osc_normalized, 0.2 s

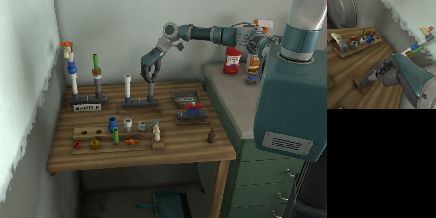R 555 -419 155, 1 1 -100, 68 74 1, 0, tips 14 39 123, 23 51 123, 6 53 123, -10 40 66, -21 39 60. Base. Camera 131 734 793, 25 -80 -54, -95 -32 3

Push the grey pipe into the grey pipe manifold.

[-0.009, -0.001, -0.034, -0.002, -0.003, 0.000, 0.82, 0.003, -0.006, 0.002, 0.004, 0.006, 0.000, 0.000, 0.000, 0.000, 0.000, 0.000, 0.000, 0.000, 0.000, 0.000, 0.000, 0.000, 0.000]
